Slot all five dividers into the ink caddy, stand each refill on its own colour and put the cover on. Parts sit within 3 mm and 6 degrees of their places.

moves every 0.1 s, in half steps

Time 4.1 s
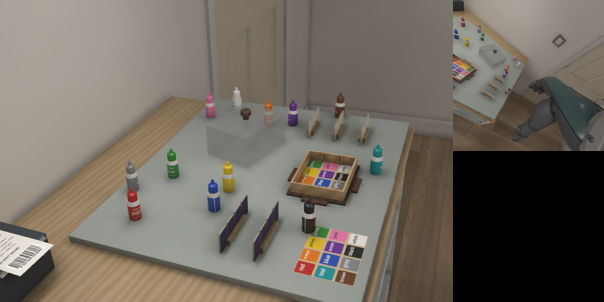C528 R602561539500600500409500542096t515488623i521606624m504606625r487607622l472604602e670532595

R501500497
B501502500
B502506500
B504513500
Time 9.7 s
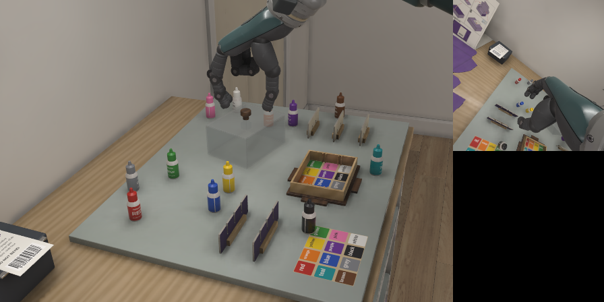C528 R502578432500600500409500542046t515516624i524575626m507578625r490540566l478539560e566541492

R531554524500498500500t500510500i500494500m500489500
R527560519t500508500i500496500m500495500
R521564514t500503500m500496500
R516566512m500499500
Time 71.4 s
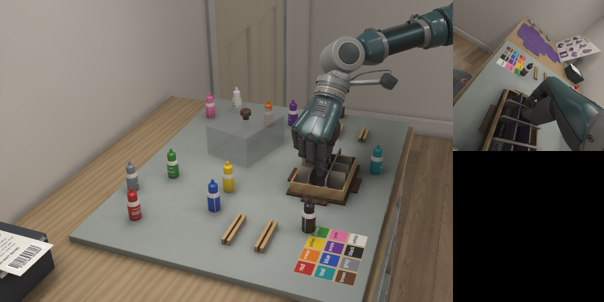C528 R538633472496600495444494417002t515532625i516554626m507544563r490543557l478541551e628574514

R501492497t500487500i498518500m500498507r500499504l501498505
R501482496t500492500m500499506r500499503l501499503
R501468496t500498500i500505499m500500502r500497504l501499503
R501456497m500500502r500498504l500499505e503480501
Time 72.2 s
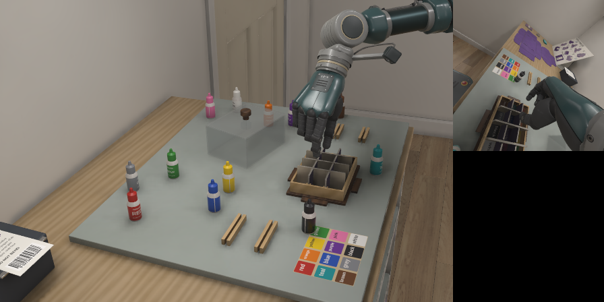C528 R538620472496600495444494417017t515524624i515569625m506543572r490540566l478539560e629570515

hold
Rm500501502
hold
hold
Rt500498500i500502501m500500501
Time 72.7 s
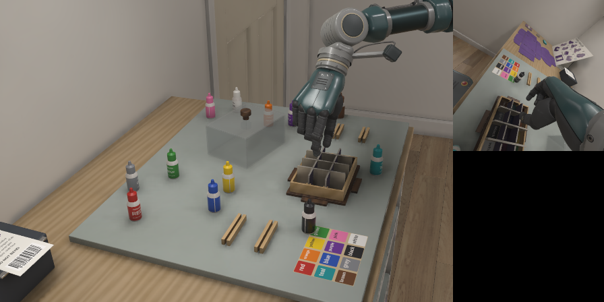C528 R538619472496600495444494417017t515524624i515569625m506544574r490540566l478539560e629570515

Rt500490501i500512502m499501513
Rt500477502i503523502m499512535
Rt500471500i506530499m499542547
Rt500473497m500555536
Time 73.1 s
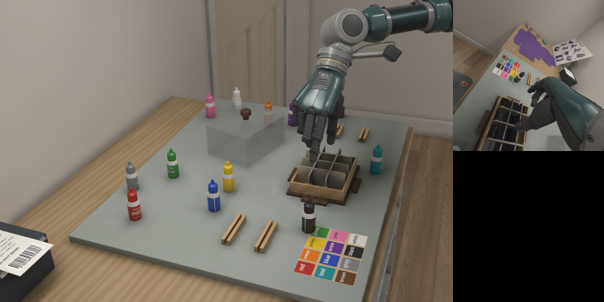C528 R538619472496600495444494417067t515499626i519597627m505566618r490540566l478539560e629570515

Ri506514497m501547516
Rm501528503
Rm501513500
Ri500499500m501501500
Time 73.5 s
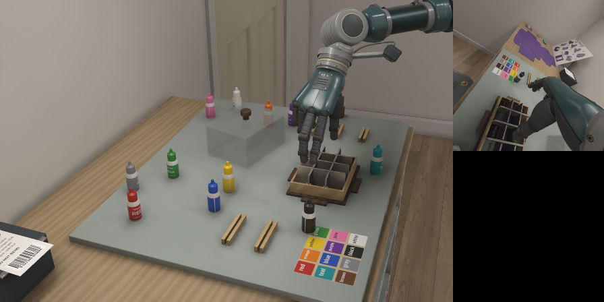C528 R538619472496600495444494417096t515488623i524606624m506605625r490540566l478539560e629570515

R497490509t500506501i500493501m500490500
R488474529t500511501i500488501m500488500
R479468553500504500500t500513501i500491500m500488500
R473474572502508499500t500513500m500488500
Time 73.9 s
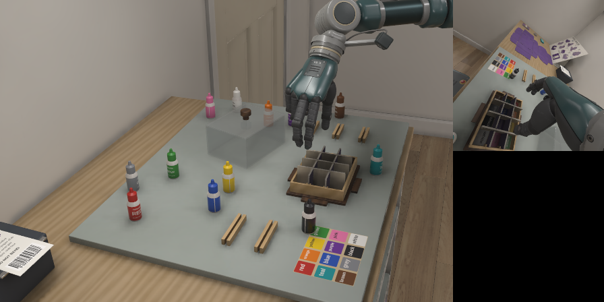C528 R535615480496600495442494418077t515500624i523592626m506592625r490540566l478539560e628569515

R472482576501518497500t500512500i500494499m500488500
R474490569499528498500t500513500i500491499m500488500
R476494562502536499500t500513500i500491500m500488500
R478496562502538499500t500511500i500489500m500489500
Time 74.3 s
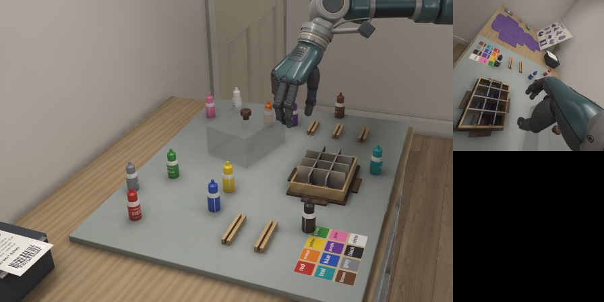C528 R529613495497600496427495432050t515515624i523583626m506576626r490540566l478539560e627569515

R478496562502538499500t500510500i500488500m500495500
R476496562502538499500t500502500i500489500m500496500
R475498561502538499500t500502500i500494500
R477498560501538497500i500499500
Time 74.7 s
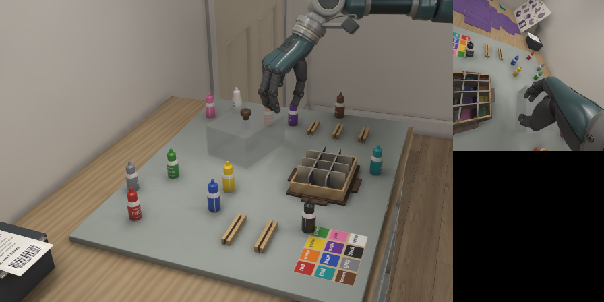C528 R524613509497600497411496455036t515520624i523571626m506571625r490540566l478539560e627569515

R478500562501536497500t500506499i500498499m500496499r500500499l501500499
R478500562502536499500t500501500i500499500m500499500r499500500l501500500e488492502
R477500560502538499500t500501500m500501500r500500501
R475498561502538499500r500500501
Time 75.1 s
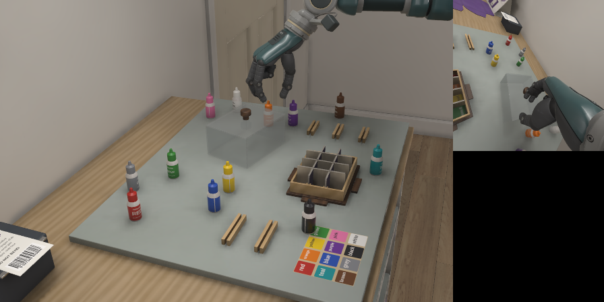C528 R519613523498600498402497481033t515523624i523570626m506570625r490540566l479539560e624567515

R475502561502538499500
R476502562502538499500
R478502562502536499500
R478502562502536499500
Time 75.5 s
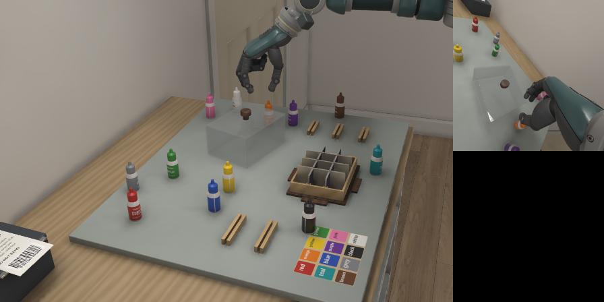C528 R514614537498600499400498509033t515523624i523570626m506571625r490540566l479539560e619567515

R477502560501538497500
R477504560501538497500
R477506560502538499500
R477506560502538499500
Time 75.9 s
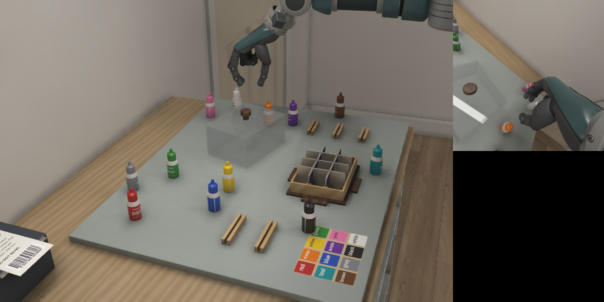C528 R509615550499600500407499536033t515523624i523570626m506571625r490540566l479539560e611567515

R475508567502532499500
R472514574502522499500
R473524572502512499500
R477534560
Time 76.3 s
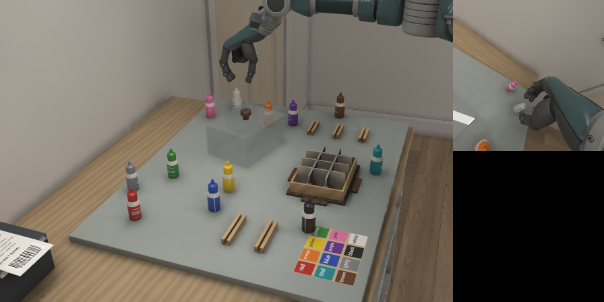C528 R503619566500600500413500549033t515523624i523570626m506571625r490540566l479539560e597569512

R487530538
R496514514
hold
hold
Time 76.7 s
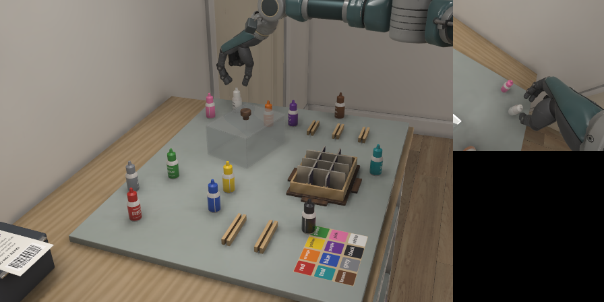C528 R502622570500600500413500549033t515523624i523570626m506571625r490540566l479539560e590571510

hold
hold
hold
R502498493
hold
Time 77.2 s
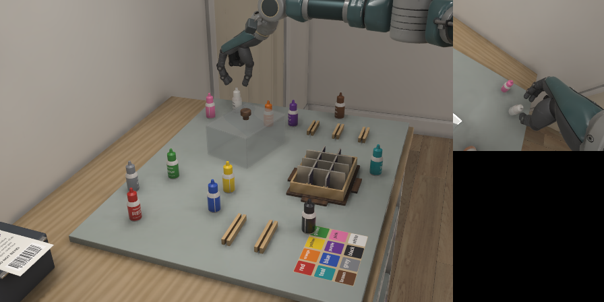C528 R502622569500600500413500549033t515523624i523570626m506571625r490540566l479539560e590571510

hold
hold
R504516492t500503500i500496500m500496500
R506532492t500509500i500490500m500491500e497512499
R504532494t500502500i500498500m500499500e491510499
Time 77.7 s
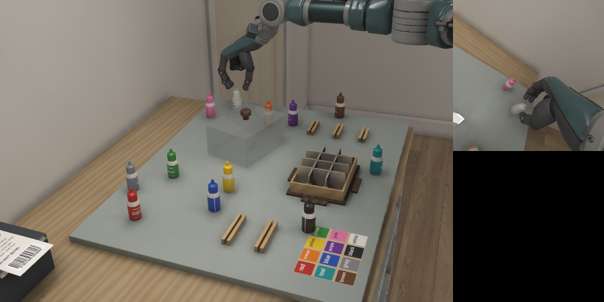C528 R503626569500600500413500549026t515526624i523566626m506567625r490540566l479539560e591572510

R501518496t500506499i500497499m500497499r500500498l500501499
R501508496t500502500i500496500m500496500r500500499l500501500
Rt500503500m500495500
R503498495t500503500m500496500r500500501l500500501
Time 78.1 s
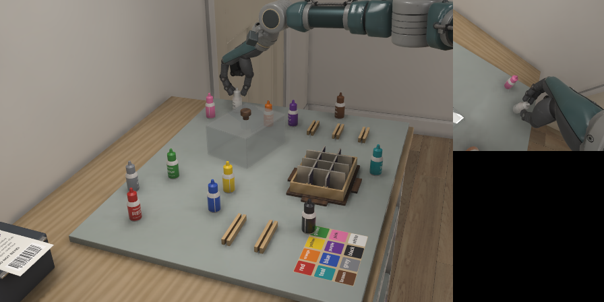C528 R502629569500600500413500549017t515530624i523561626m506563625r490540565l479540559e591573510

Rt500504500m500497500
Rt500499500i500499499m500499500
R503494495t500503499i500496499m500498499r500500499l500500499
R504470492t500504499i500495499m500498499r500500497l501500497
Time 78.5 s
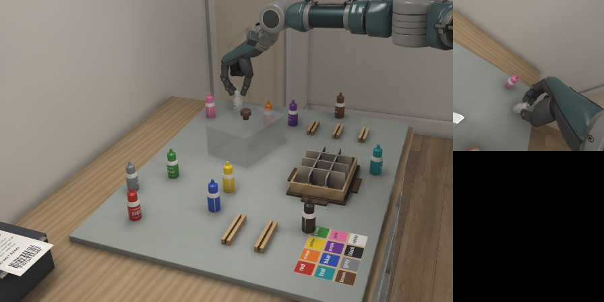C528 R503629569500600500413500549014t515531624i524559625m506560625r490540566l478539560e591573510

R508440487t500506499m500498499
R519418469m500498499r500500497
R535416447500498500500t501506499i499496499m500497499r500500497l500500498
R548430428500488500500l500500498
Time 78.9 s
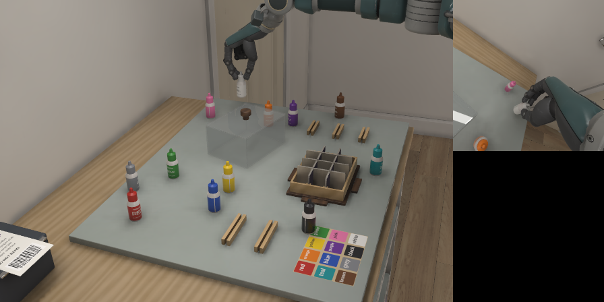C528 R506615563500600501412499548012t515532624i524558626m506560625r490540562l479539557e601567513

R554450415500480500500t501506498i499495498m500496499r500500497l500500498
R558468407498470501500l500501498e585490510
R559480403498464501500m500497499r500501498l500501498e583494504
R561490402500462500500e580500499
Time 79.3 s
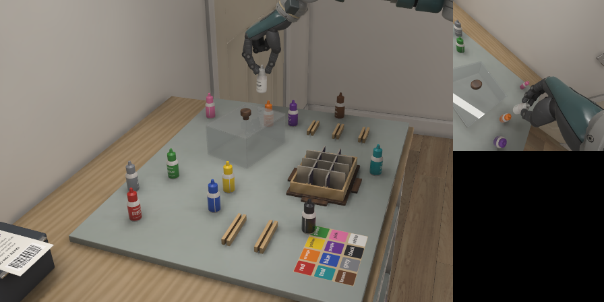C528 R518607545499600501405499531011t515532624i524557625m506559625r490540559l478540554e621564515

R561498402500460500500e574504495
R561502402498460501500t501507498i499496499r500501499l500501499e569502492
R561506402498460501500
R561508402500460500500
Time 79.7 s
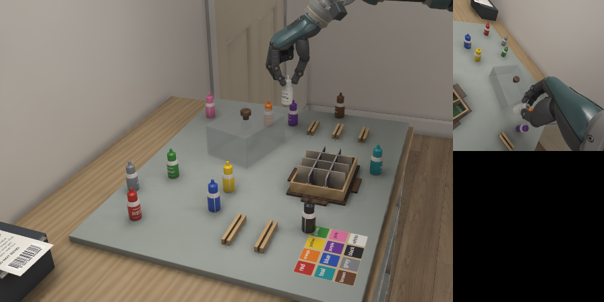C528 R531607525498600501400498503011t515532624i524557625m506559625r490541558l478541553e636565514

R561510402500460500500r499501499
R561512402498462501500
R561514404498462501500
R560516405498468501500
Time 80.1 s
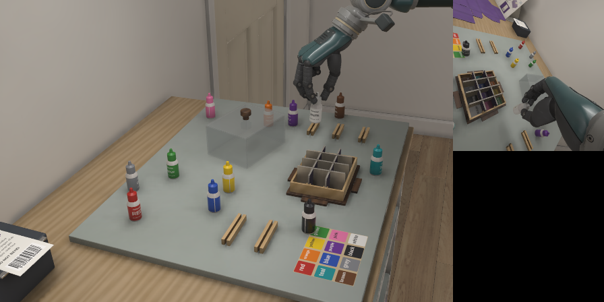C528 R544610505497600501403498475011t515532624i524557625m506559625r490542558l478542553e649564510

R558520406499474498500
R549526419
R538528437498494501500
R522518463
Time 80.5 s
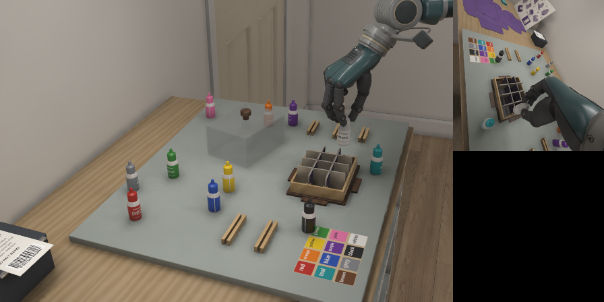C528 R554615488497600501407498464011t515532624i524557625m506559625r489542558l478542553e658564506

hold
hold
hold
R499500498t502507498
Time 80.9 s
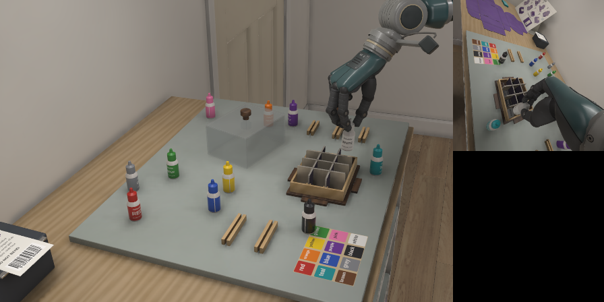C528 R555616487497600500407497464011t515532624i524557625m506559625r489542558l478542553e658563506

R499500498499500498500
R497502499498500494500
R496504499498502492500
R497506499
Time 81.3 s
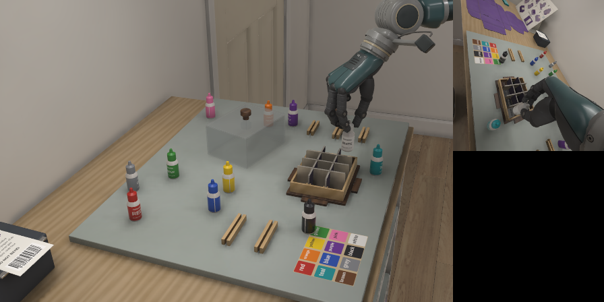C528 R554616487501600499407500464011t516532624i524558626m506559625r489542558l478542553e656564507

R501506497499500498500
R501514497
R501522497
R501530497
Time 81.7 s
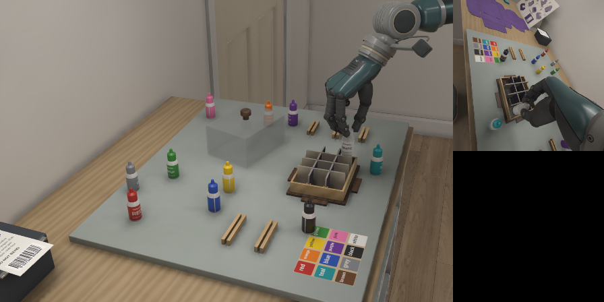C528 R554620487502600498407501464011t516532624i524558626m506559625r489542558l478542553e656564507

R501536497
R501534497
R501528497
R499518498
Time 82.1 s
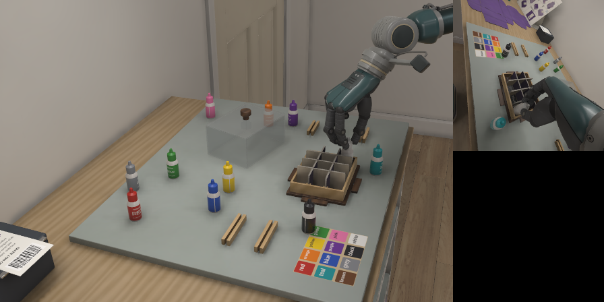C528 R554627487501600498407501464011t516532624i524558626m506559625r489542558l478542553e655564508

R501512497
hold
R501502497
hold
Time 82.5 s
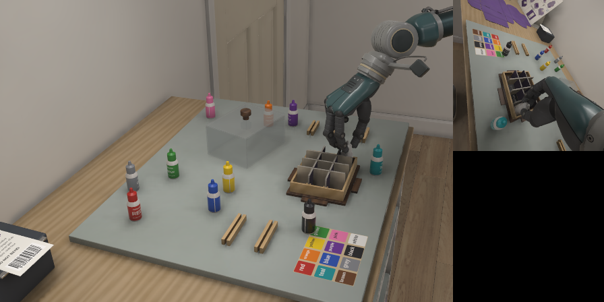C528 R554628488501600498407501464011t516532624i524558626m506559625r489542558l478542553e655564508

hold
R501502497500502500500t500505499i499496499m500499500
Rt500502500i500499500
Rt500499500i500501500m500501500
R501500497t500499500i500502500m500501500
Rt500498500i500502500m500502500
R501496497t500498500i500503500m500503500
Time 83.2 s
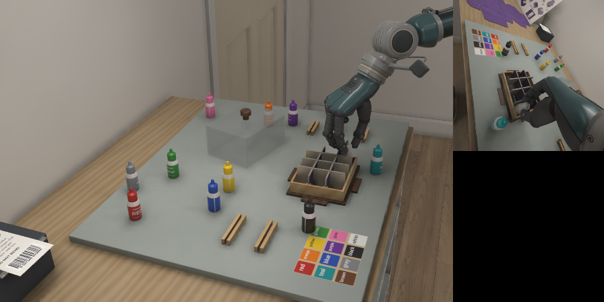C528 R554628488501600498406501465014t515530624i524559626m506560625r489542558l478542553e655564508

R501484496t500494500i500507500m500507500r500500501l500499501
R501472496t500492500i500511500m500509500r500500503l500498503
R501464496t500495500m500508500r500500504l500499503
R498460494t500497500r500500504l501499505
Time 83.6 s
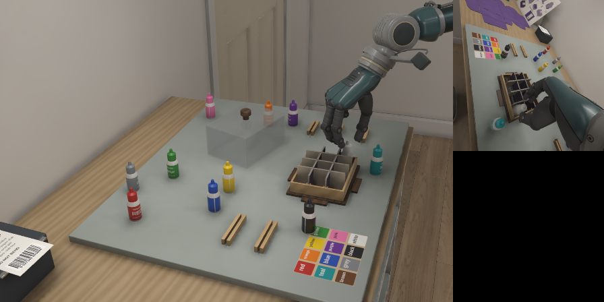C528 R555623487501600498406501465031t515524624i524569626m506569625r490542560l478540555e656564507

R485464473r500500503
R473472448l501499503
R461482424r500500502
R453488414
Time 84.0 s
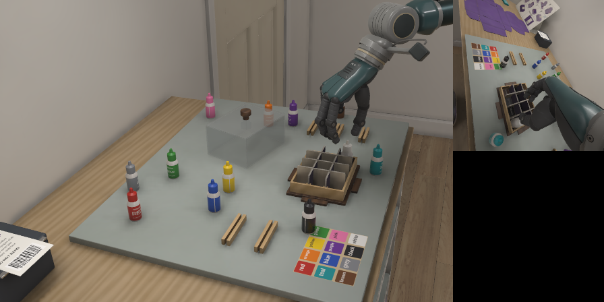C528 R549617478501600498406501465033t515523624i524571626m506571625r490542564l479539559e649565510

R452492410503500501500l500500501e416508525
R452494410r500499501e408504521
R453496408e398500516
R453502408500498500500e392506510
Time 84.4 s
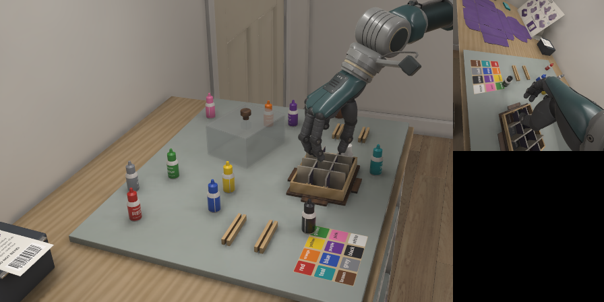C528 R539616460501600500406501465033t515523624i524571626m506571625r490541565l478539560e629567515

R454508410r500499501
R456516416
R465528431501500502500
R476536453
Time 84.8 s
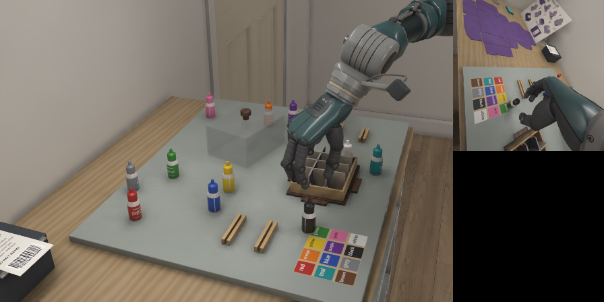C528 R529620443501600500407501464033t515523624i524571626m506571625r490540566l478539560e606570514

R491526478
R499510492
hold
R501498497
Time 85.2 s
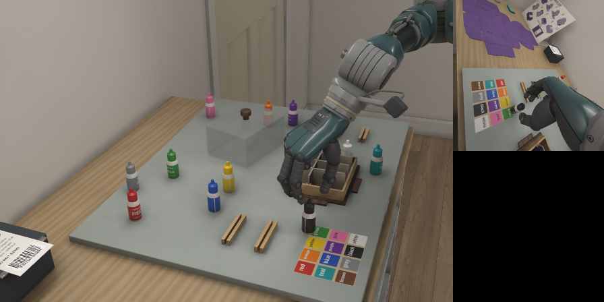C528 R528623440500600500407500464033t515523624i524571626m506571625r490540566l478539560e603572513

hold
hold
R500498500
hold
R500500500
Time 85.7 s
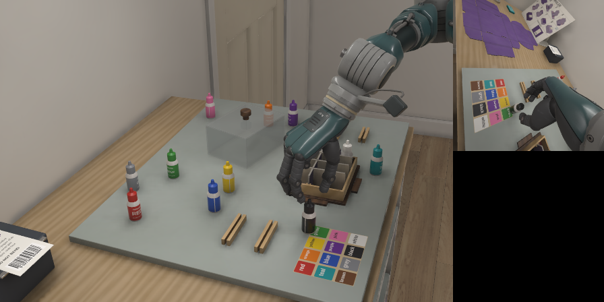C528 R528623441500600500407500464033t515523624i524571626m506571625r490540566l478539560e603572513

hold
hold
hold
R501516496t500505500i500493499m500495500
R500530494t500510500i500488499m500490500
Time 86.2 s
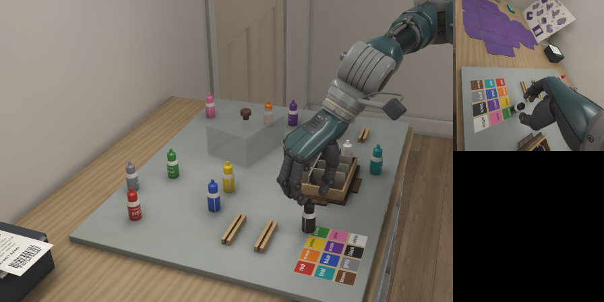C528 R528625440500600500407500464028t515525624i524568625m506568625r490540566l478539560e603573513

R500532494t500508501i500494500m500492501
R501522496t500504500i499498500m500499500r500500499l501500499
R501510497t500499500i500499500m500499500r501500500l501500500
R501502497t500501500
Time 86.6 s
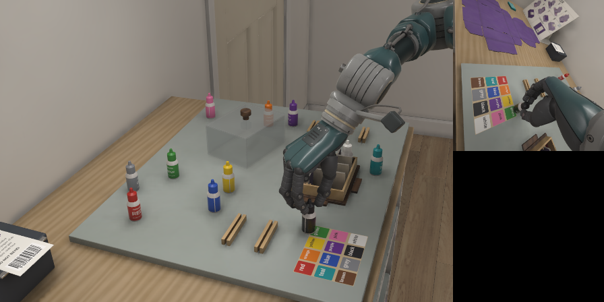C528 R528629440500600500407500464018t515530624i524562625m506563625r490540566l479539559e602575513

Rt500505499i500498500m500496500r500500499l500500499
Rt500502500m500498500r499500500l500500501
Rt500502500l500500501
R502496499t500505499i499497499m500498499r500500499l500500499
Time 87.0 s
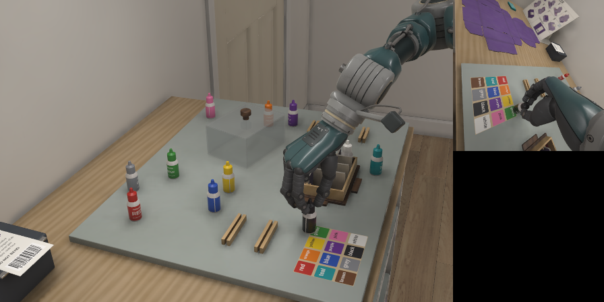C528 R528629440500600500407500464014t515532624i524561625m506561625r490540566l479539560e602575513

R506478504t500507498m500497499r500500497l501500497
R511458515t500507498i499496499m500496499
R522448537i500496499r500500497l501501497
R536448558r500500497
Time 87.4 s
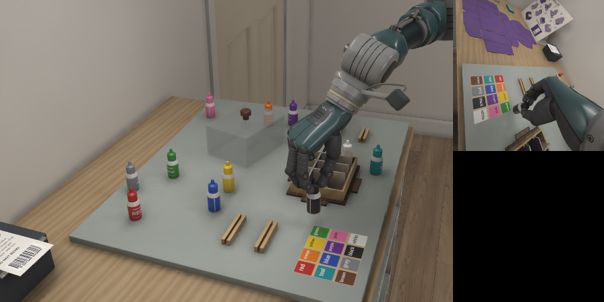C528 R531621446500600500407500464012t515534624i524560625m507560625r490540562l479540556e608571514

R544454572l500500498
R548462577499500498500r500500497l500500498
R547470579
R547474581497500499500
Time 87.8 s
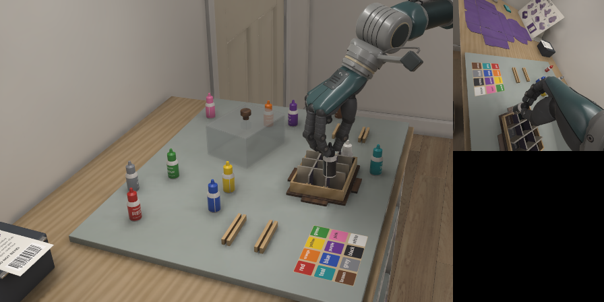C528 R541613463501600499407500464011t515534624i524560625m507560625r490540559l479540554e631567515

R549482581r500501499l500501498
R549492579
R537512562
R524528541t501506498r500501499
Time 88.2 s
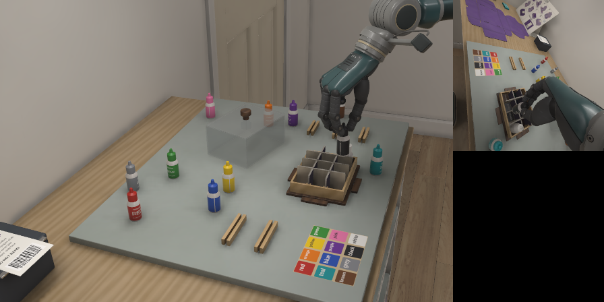C528 R550614478501600498407500464011t515534624i524560625m507560625r490541558l478541552e649565510

R512524517
hold
hold
hold
R499498498
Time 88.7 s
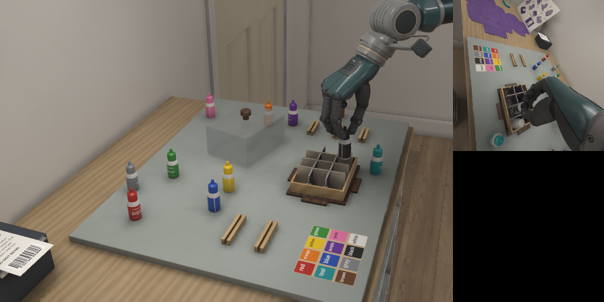C528 R551616480501600498407500464011t516534624i524560625m507560625r490542558l478541552e651565509

hold
R504500499502500506500
R506502500504500511500
R506504498
